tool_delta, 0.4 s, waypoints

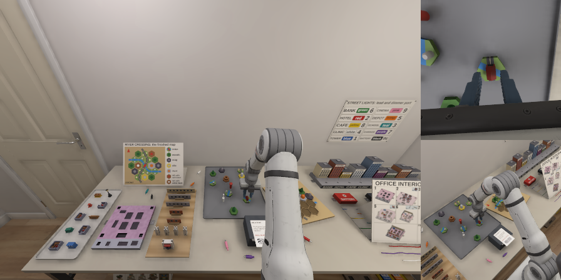R 227 717 574, 0 100 0, 100 0 -4, 28. Base. Camera 770, 0 50 87, 100 0 0

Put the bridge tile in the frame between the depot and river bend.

R500500522500500500500 B500500500
